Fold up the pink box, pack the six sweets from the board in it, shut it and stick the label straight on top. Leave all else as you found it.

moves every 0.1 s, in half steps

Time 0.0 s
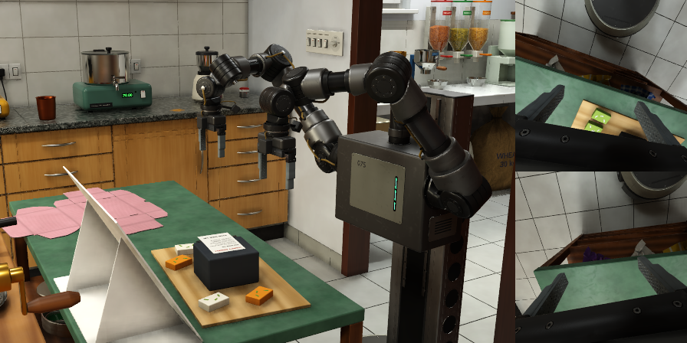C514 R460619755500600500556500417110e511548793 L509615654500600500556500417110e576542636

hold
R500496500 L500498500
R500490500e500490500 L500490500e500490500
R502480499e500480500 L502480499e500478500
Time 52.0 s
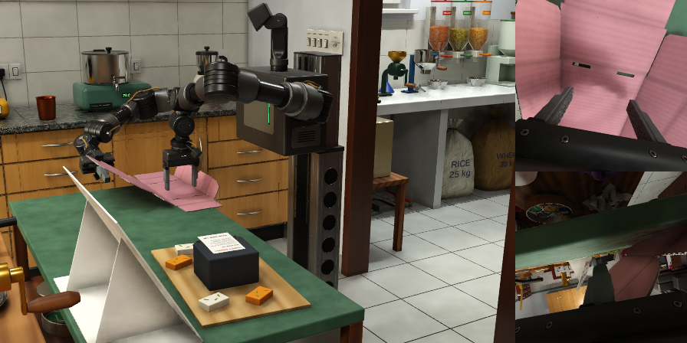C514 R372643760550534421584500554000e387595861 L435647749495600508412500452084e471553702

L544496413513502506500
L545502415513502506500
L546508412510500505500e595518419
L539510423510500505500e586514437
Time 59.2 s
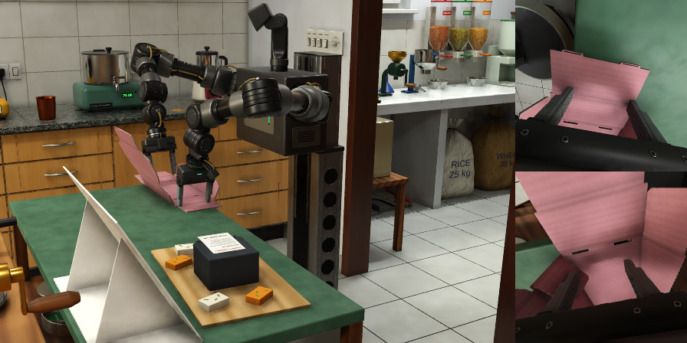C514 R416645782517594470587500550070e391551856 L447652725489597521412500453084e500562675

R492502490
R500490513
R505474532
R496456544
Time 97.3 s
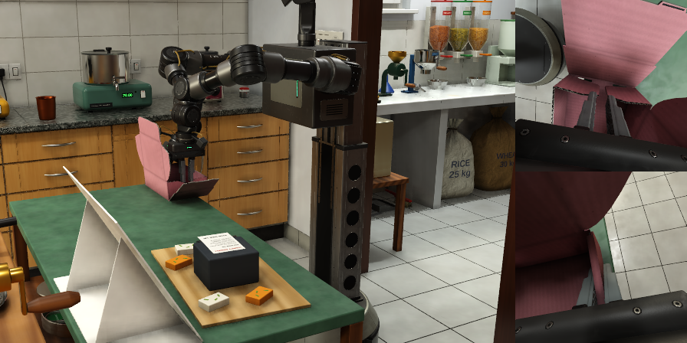C514 R409648785449581471450500587010e417554847 L440640746499600500413499451016e489544720

hold
R496526499
hold
hold
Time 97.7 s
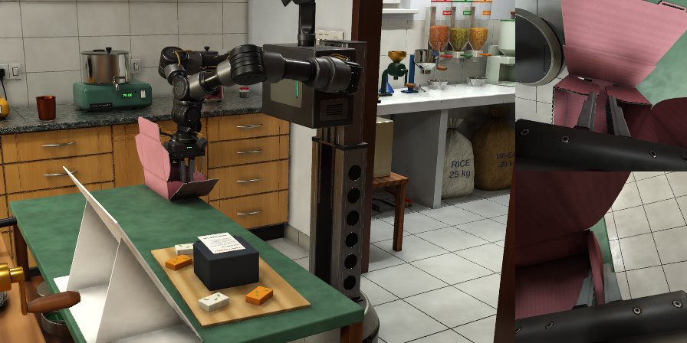C514 R409649785450581471450500587009e417554847 L440640746499600500413499452017e489544720

R496518499498502501497 L503500497
R496512499498502501497 L502484495
R496510499499502503497 L500470494499506503500
R496510499499502503497 L497460492495514510500
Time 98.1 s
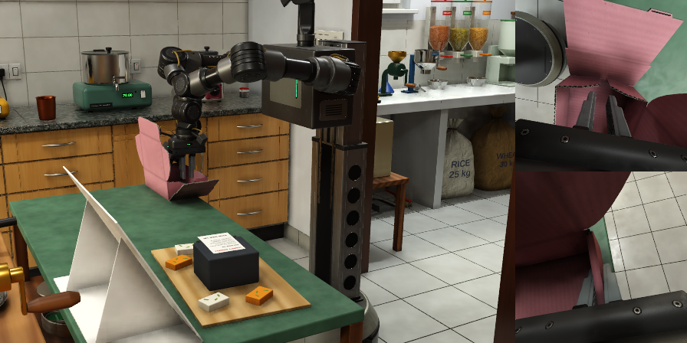C514 R409649785450582471450500587009e417554847 L440636745498600499411498454018e490541719

R496510499499502503497 L498460488493522517500
R496510499498502501497 L499466484492528520500
R496510499499500503497 L502472474491530522500
R496510499499500503497 L506480468489530523500
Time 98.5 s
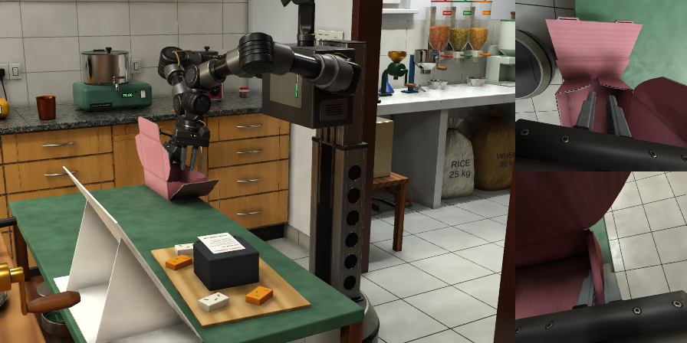C514 R409649785450582471450500587009e417554847 L441629741482598495406482473018e496535713

R496510499499502503497 L508486463489530523500e543480460
L508490463491530522500
L508490463491530522500
L508490463489530523508
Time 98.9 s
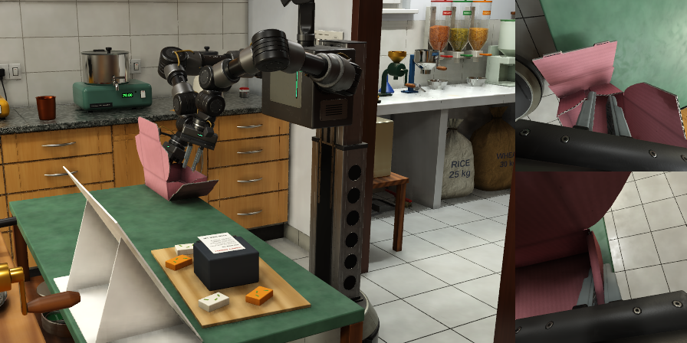C514 R409649785450582472451500587009e417554847 L443626733465594493406465495018e506532704

L508490461489530523500
L508492463490530520500
L508492463490530520500
L509490465491530522500
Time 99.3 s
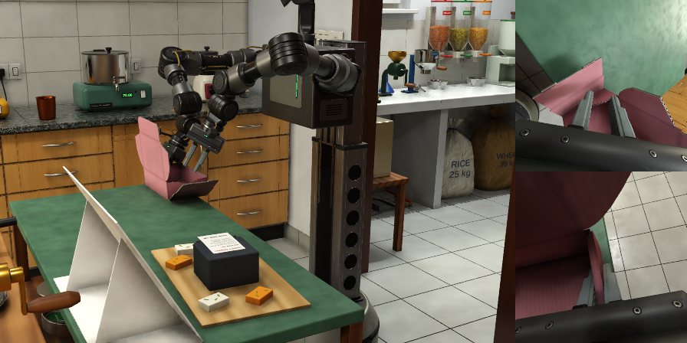C514 R409649785450582472451500587009e417554847 L445624727452588495413453515026e518533694

L509490465489530523500
L511494464489530523500
L512502466491530522500e579534458
L512508468491530522500
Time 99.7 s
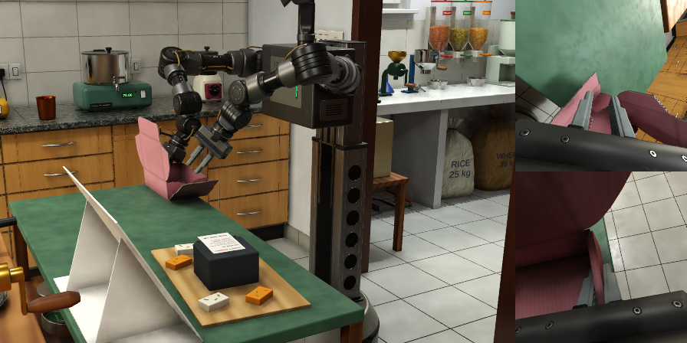C514 R409649785450582472451499587009e417554847 L447623719437577502429441539026e533539684

L511514471489532523500
L509518471489530523500
L510522473491530524500
L511524477491530522500e567566481
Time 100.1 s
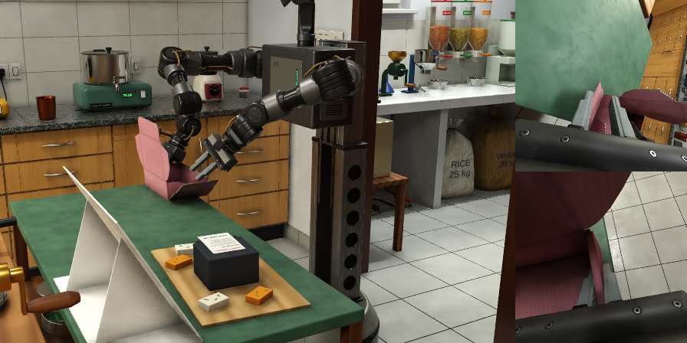C514 R409649785450582472451499587009e417554847 L450626714427568510447435555026e548550678

L513526476492526520500e557560487
L513526476493520515500e546542493
L511532477497512510500
L508530480
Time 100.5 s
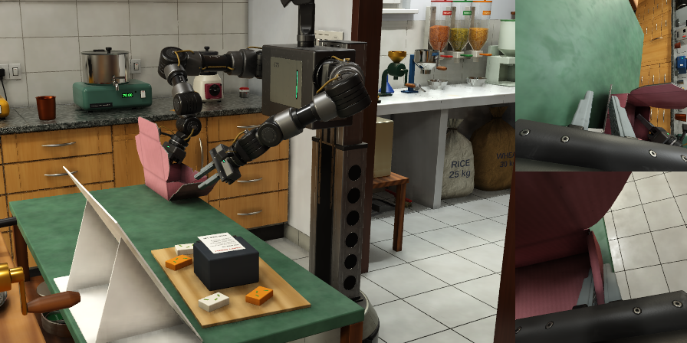C514 R409649785449582472451499587009e417554847 L453632709422560518463433564026e558559676

L508536480
L509536482
L507538485
L505538490
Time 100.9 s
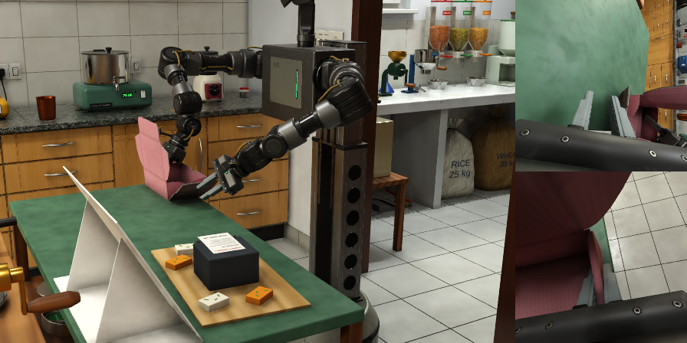C514 R409649785449582472451499587009e417554847 L455639705422560518463433564026e560563676

L496536501
L490534514
L483526525
L482518527
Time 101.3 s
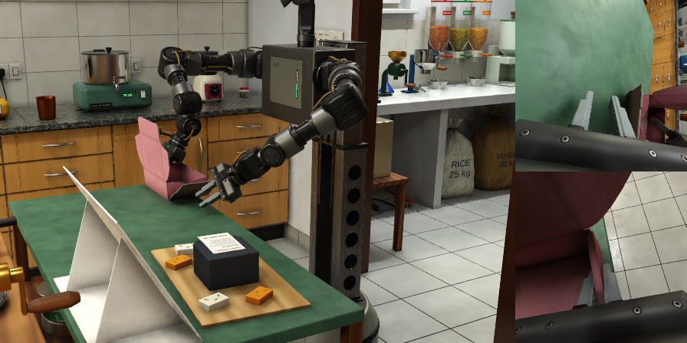C514 R409649785449582472451499587009e417554847 L453645709422560518463433564026e556568677

L485502524e478500503
L490488514e485486501
L494484506e494488500
L496490506
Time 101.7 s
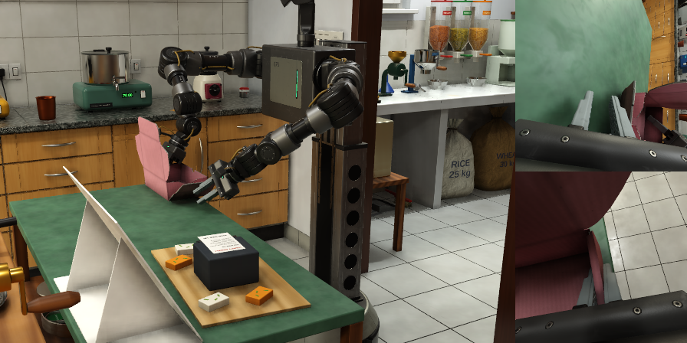C514 R409649785450582472451500587009e417554847 L451643712422560518463433564026e553566677

L495490504
L495490504497500499524
L495488504494500496500
L494482506487500492500
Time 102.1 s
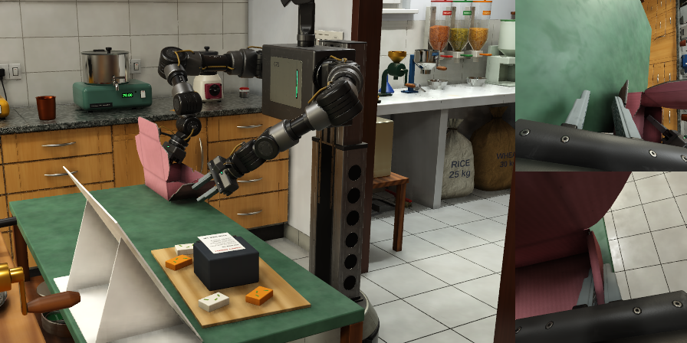C514 R409649785449582472451499587009e417554847 L451641713423562516462435566043e552565677

L487472517482500489500
L479464532481500488500
L473466543483500489500
L469474546484500491500
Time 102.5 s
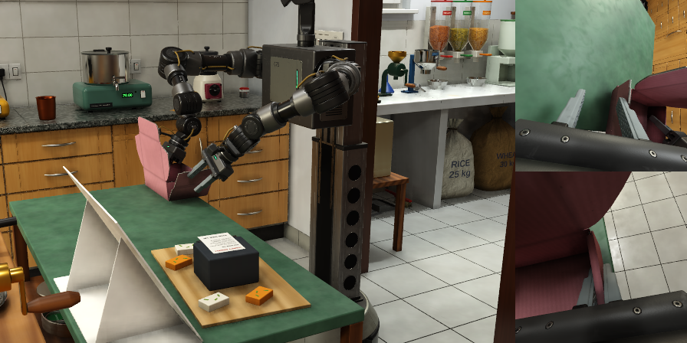C514 R409649785449582472451499587009e417554847 L447634719428569508458447574050e544557679

L470484548487500492500e426462525
L470492548491500493500
L470506548
L471514546
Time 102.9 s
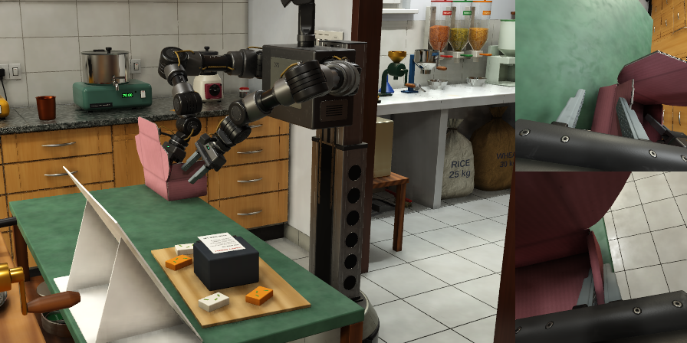C514 R409649785449582472451499587009e417555847 L441630729429571504456452576050e530551684

L482518527
L489512510
hold
hold
L498502501
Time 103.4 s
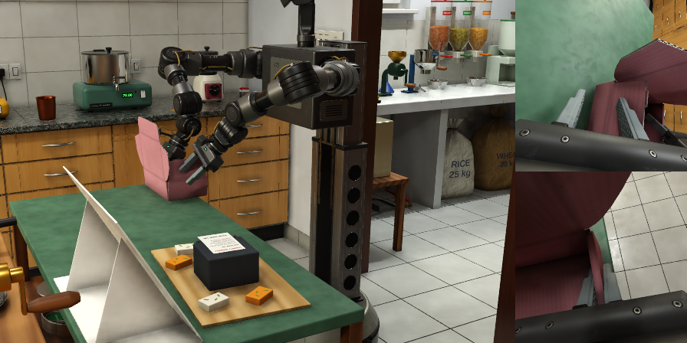C514 R409649785449582472451499587009e417554847 L440633731430571504456453576050e525552686

hold
L494504502
hold
hold
hold
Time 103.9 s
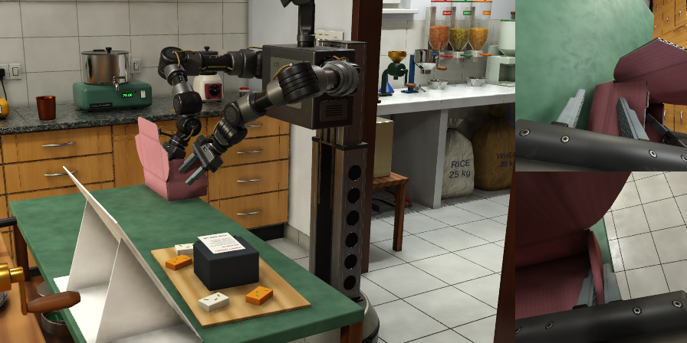C514 R409649785449582472451499587009e417554847 L439633732430571504456453576050e525552686

L491504510
L485506518
L483512523
L484516520
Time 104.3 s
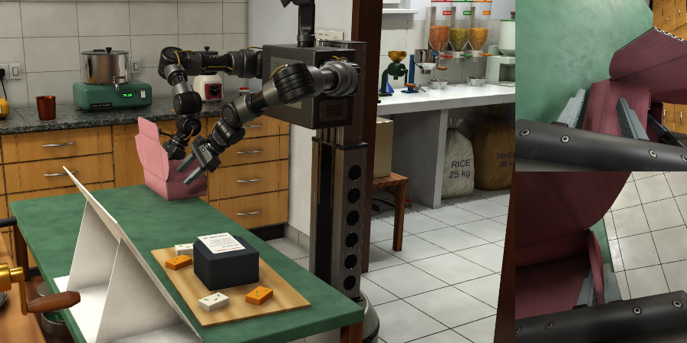C514 R409649785449582472451499587009e417554847 L437634735430571504456453576050e522553688

L487520517
L489522512
L493524504
L494524502497500499496
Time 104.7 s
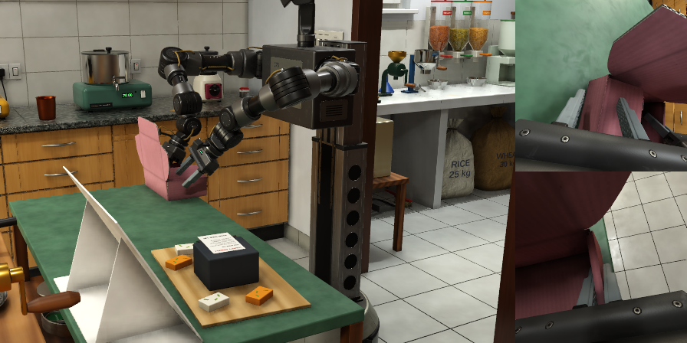C514 R409649785449582472451499587009e417555847 L436637738430571505457452576050e519556689

L496524499495500498500
L494524502492500494489e472494518
L494522506483500489500e452482533
L491520511476500485494e432476549
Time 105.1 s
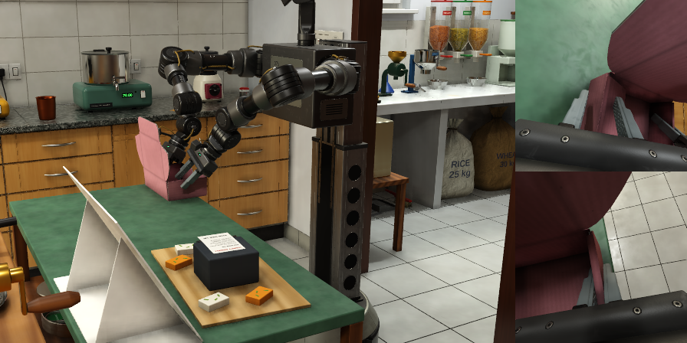C514 R409649785449582472451499587009e417554847 L435639739431573501456457579040e514555693

L492524513470500481500
L493522509467500478497
L493522504464500476500
L494524502462498477497
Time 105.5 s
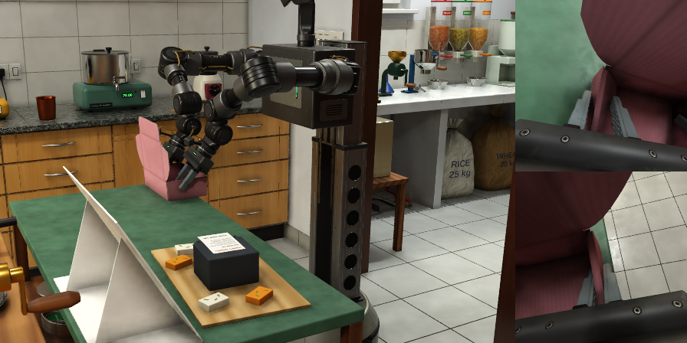C514 R409649785449582472451499587009e417554847 L434643741441579485452481586032e499551706

L497524499463498479500
L500520494466498480490
L503512490473500482492
L503506490478500486490
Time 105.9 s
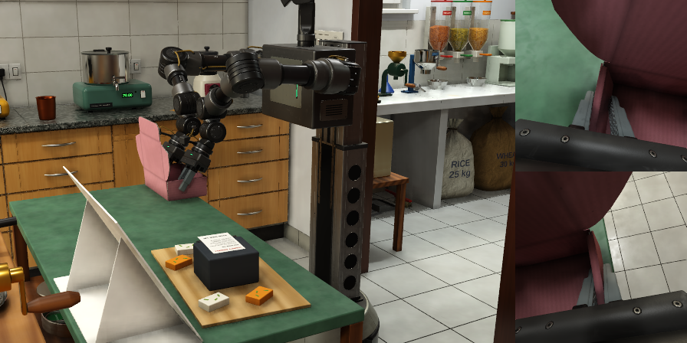C514 R409649785449582472451500587009e417554847 L434646741451581466451506587024e487550722

L504502488
R497510497498500501511 L504502488492498494490
R496504495 L502504489501498497490
R496498493499500503515 L500506494507498502490e508498487
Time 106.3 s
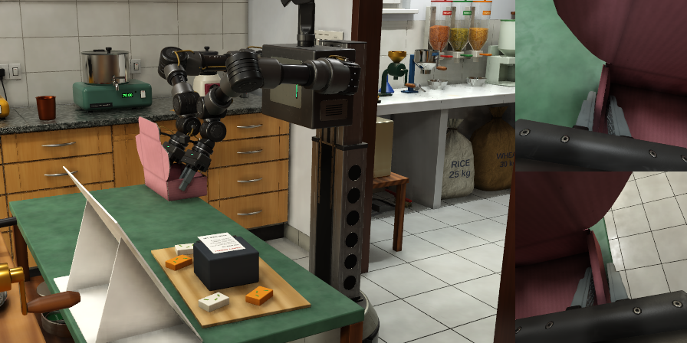C514 R409648785450582472451500587024e417554847 L434645740451580466451507587015e487549722

R496492493 L500504494512500504491
R499486496498500501504 L501506496512500504500
R507466502501500496500 L499504496507498502497
R518446509505500490504
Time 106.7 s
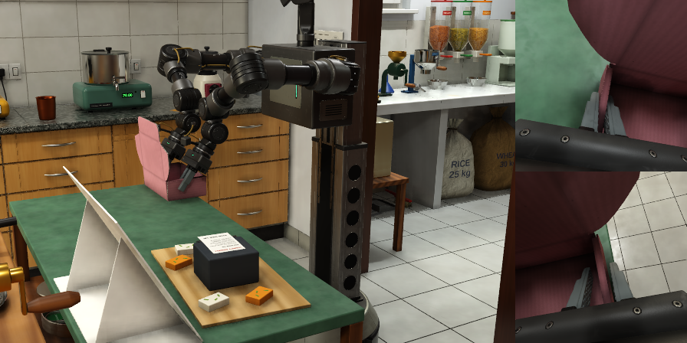C514 R410644785451582472450500587032e417552847 L434645740449581471450500587009e491549716

R524432515507500485500 L500502500500500500500
R526430514511500482500
R518454509 L499502498500500500500
hold
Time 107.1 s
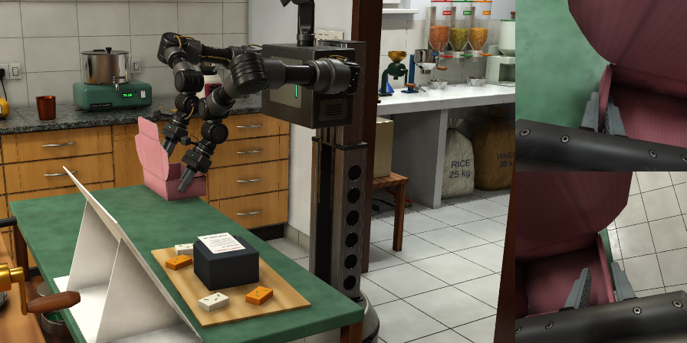C514 R414632787459588476450500587032e418541850 L434645740449581471451500587009e490549716

hold
hold
R500500500
L500504500
L500512500
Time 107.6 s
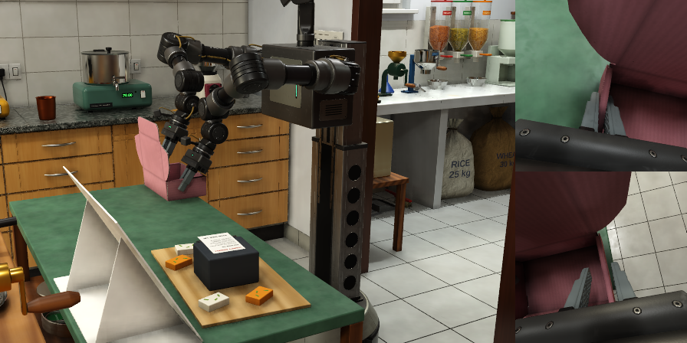C514 R414632787459588476450500587032e418541850 L434645740449581471450500587009e490549717

L502522499
L502530499
L502536499
L501538497
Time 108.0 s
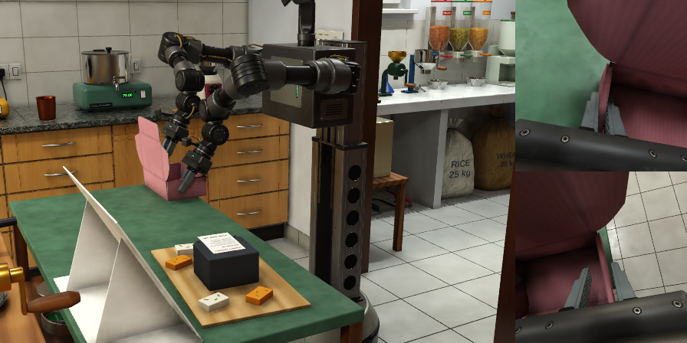C514 R414632788459588476450500587032e418541850 L434646740448580471450500587009e490550716

L499542498
L499540498
L499528496
hold
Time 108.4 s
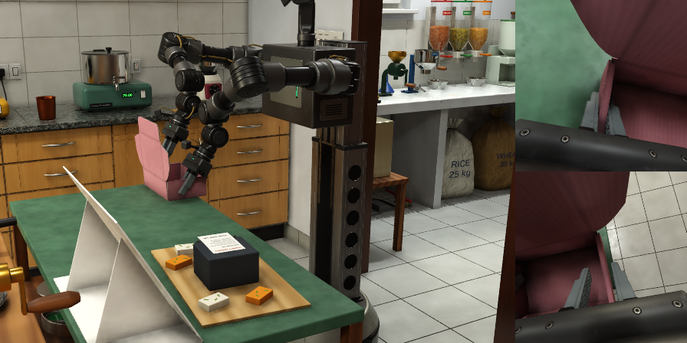C514 R414632787459588476450500587032e418541850 L435649740449581471450500587009e490552717

hold
hold
R493478530501500497528e495472529 L497514499500500500500
R491454567e489450565 L496504495
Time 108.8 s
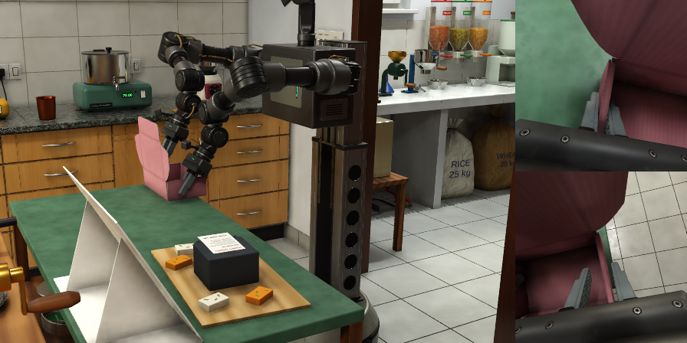C514 R414631789459588477450500587036e417539852 L435649740449581471450500587009e490552717

R490458599503500497500 L496502470
R492482613502500495500 L494502441
R494498616502502495500 L497502423e547512441
R494500616502502495500 L497502418e549516441
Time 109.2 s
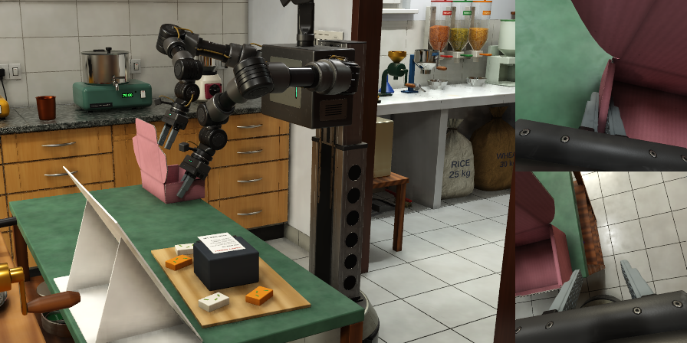C514 R412625811461589477451501587060e414534873 L434649731450581471450500587009e495553710

R492502619 L497502418
R492502613503500497500 L498502420
R496504573 L498502420
R499502528 L496502421499502503500
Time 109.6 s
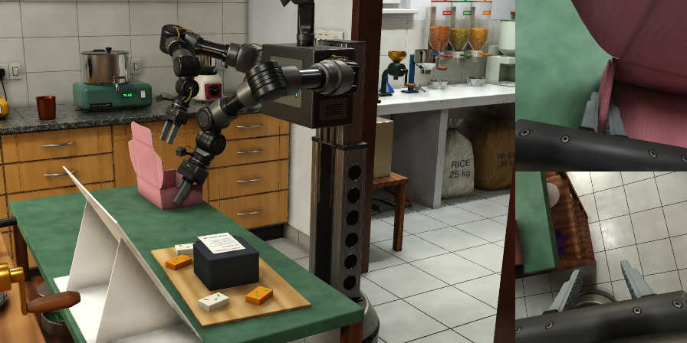C514 R411626832463590479451501587060e413535895 L433649715450581471450500587009e505554700

L495502419e544516462
R501500496 L499502416e549520464
L498502420
L497500423
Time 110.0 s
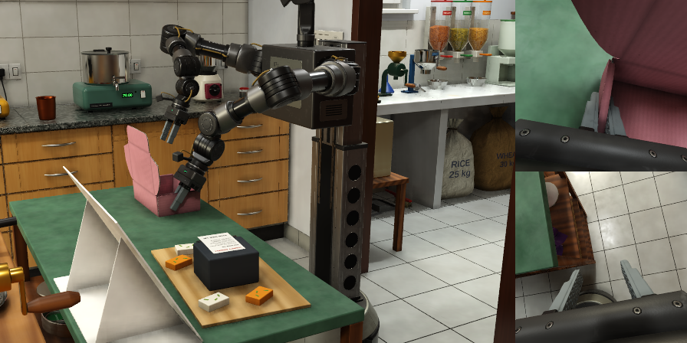C514 R411625832463590479451500587060e413535895 L433649699449581472451500587009e513556693

L497502423
L498502420499502503500
L499502422
L497502423
